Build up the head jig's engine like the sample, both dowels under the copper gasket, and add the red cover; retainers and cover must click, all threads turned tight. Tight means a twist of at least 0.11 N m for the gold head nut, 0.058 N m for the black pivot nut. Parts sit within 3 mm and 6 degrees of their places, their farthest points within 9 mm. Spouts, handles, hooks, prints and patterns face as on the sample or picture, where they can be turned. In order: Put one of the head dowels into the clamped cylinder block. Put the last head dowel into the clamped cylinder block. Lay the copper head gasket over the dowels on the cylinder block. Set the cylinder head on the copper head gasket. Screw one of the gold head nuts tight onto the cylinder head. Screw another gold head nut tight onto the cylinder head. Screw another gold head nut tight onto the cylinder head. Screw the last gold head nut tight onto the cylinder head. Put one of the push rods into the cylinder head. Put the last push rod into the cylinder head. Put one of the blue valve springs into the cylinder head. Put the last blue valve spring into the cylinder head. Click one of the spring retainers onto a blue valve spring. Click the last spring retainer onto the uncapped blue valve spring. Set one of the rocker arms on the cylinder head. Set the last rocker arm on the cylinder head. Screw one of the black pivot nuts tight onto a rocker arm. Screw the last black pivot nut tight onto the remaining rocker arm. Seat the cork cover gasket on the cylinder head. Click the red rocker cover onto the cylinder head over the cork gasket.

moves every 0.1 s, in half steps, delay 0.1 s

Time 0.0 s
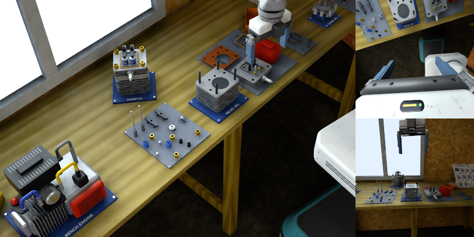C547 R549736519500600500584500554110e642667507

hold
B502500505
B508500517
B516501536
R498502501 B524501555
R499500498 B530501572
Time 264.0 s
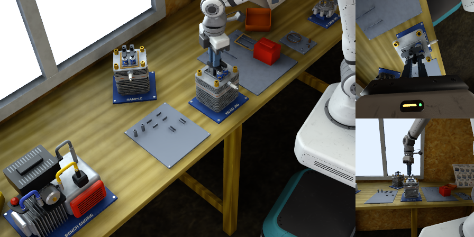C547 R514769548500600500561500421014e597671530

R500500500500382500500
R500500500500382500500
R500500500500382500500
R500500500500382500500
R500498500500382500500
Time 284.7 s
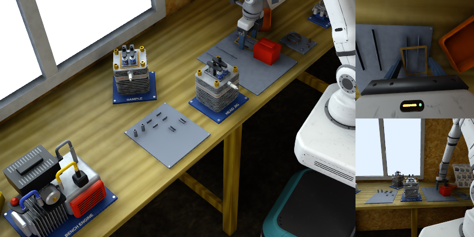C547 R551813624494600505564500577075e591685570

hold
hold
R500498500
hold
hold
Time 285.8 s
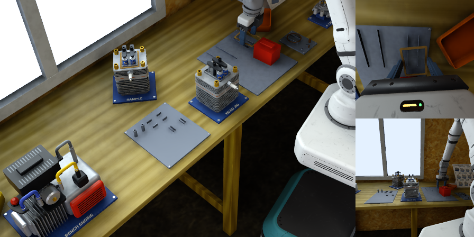C547 R551805624494600505564500577065e594681565

R480414454498504499500
R469420435499504498500
R465432421497504497500
R461442413497504497500
R459446413496504499500
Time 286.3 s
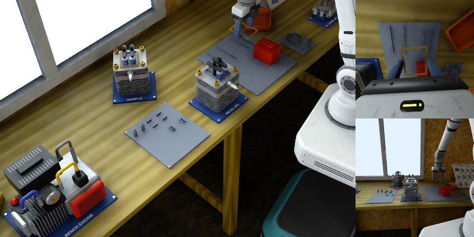C547 R543785606496600503567500574065e600673549

R458446410498504499500
R458446410496504499500
R458446410497504497500
R458448410
R456450408498504499500
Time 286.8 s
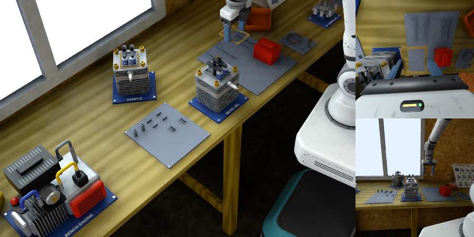C547 R531770582498600502569499572065e604670536

R456454408496504499500
R455464405496504499500
R454478403496504499500
R456494410
R463508422499502498500
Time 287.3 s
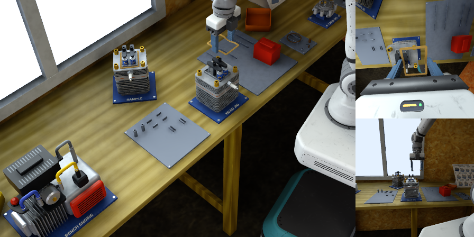C547 R519762557500600501572500570065e603670530

R477522451
R489526480
R499518498498500501500
hold
hold
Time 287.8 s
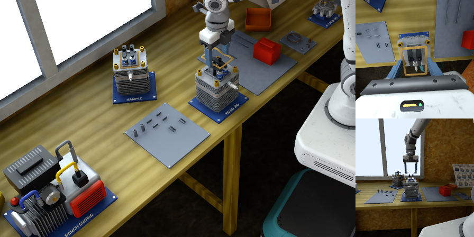C547 R516767550500600500572500569065e600670530

R500500500
R500502500
R500512500
R500522500
R500532500
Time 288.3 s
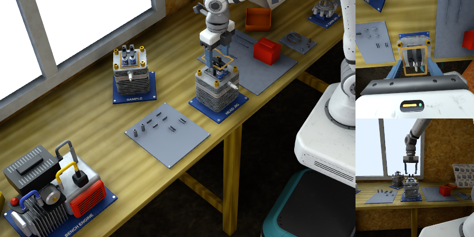C547 R516769550500600500572500569065e599671530

R500538500
R500540500
R500538500
R500528500
R500520500
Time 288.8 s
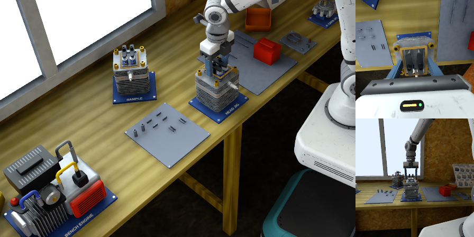C547 R516779550500600500572500569065e595672531

R500516500
R500512500
R500506500
hold
hold
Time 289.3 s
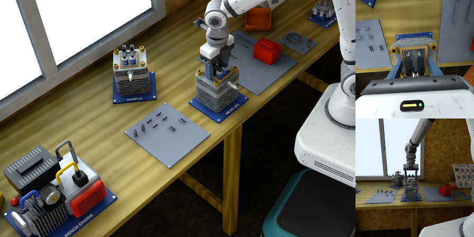C547 R516781550500600500572500569065e593672531

R500500500500500500505
hold
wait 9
R502500501
hold
R501500502
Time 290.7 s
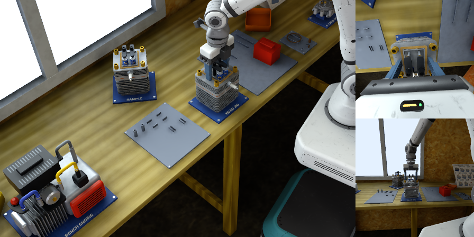C547 R516781550500600500572500569070e593672531

R501500502
hold
R502500501
hold
hold
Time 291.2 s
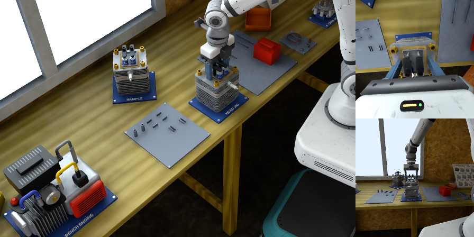C547 R517781551500600500572500569070e594672531

hold
hold
hold
hold
hold
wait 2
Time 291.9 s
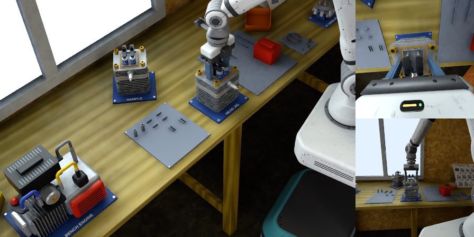C547 R517781551500600500572500569070e594672531

hold
R500488500
R500470500
R500444500
R505424504500500500464
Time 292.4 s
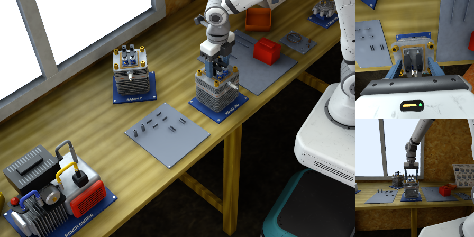C547 R517775551500600500572500569070e597671531

R526430524
R548450550
R563480569500498500500
R571504575500496500500
R573524576
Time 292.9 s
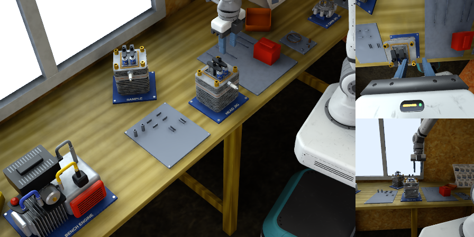C547 R529765564500600499571501570034e609669530

R571534575501498498500
R570542575501496498500
R568546572
R570548573502496499500
R570546573
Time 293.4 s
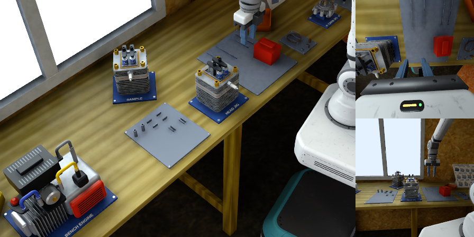C547 R548776584500600499569501572034e611669534

R568546572502496501500
R567548570
R561552562501498498500
R547554552501498498500
R528546531
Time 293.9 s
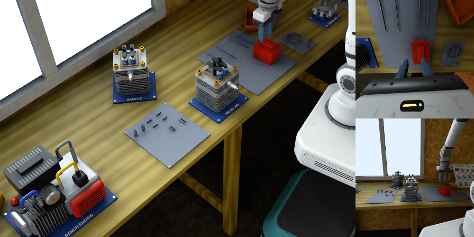C547 R565789601500600499567501574034e609670544

R511534512
R502518501
hold
hold
hold
R499510502
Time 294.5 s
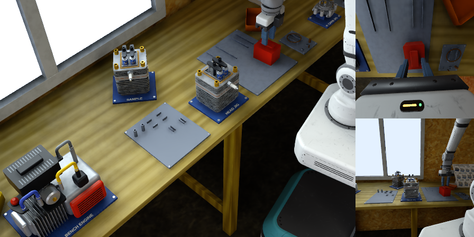C547 R566794602500600499567500574034e607671547

R499520502
R500524500
R501522498
hold
R500504500
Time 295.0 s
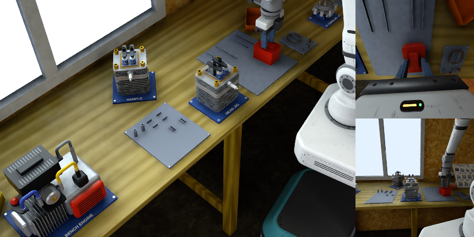C547 R566799602500600499567500574034e605672550

hold
R500500500500500500466
hold
hold
hold
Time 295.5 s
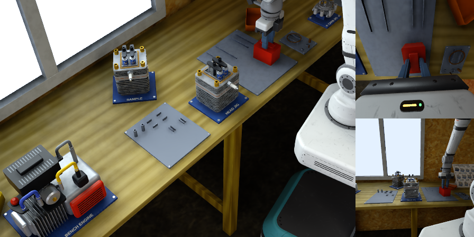C547 R566799602500600500567500574024e605672550

hold
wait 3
R498488499
R495474494
R483454480
R467438465
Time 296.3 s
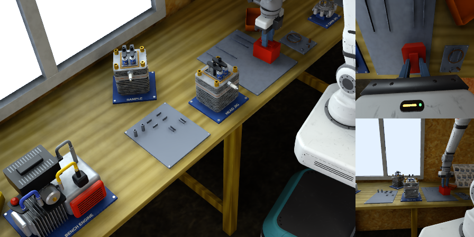C547 R565793600500600500567500574023e607671546

R454430451500502500500
R446430444
R444430442500502500500
R442430441500504500500
R443430439
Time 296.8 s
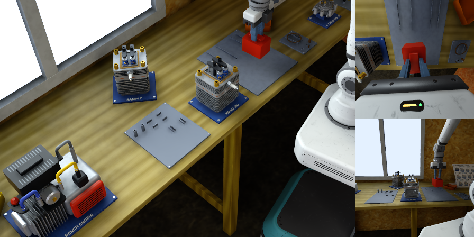C547 R551775586501600501569499572023e612668534

R443428439498502501500
R442428441498502501500
R442430441
R441434439500504500500
R438438436
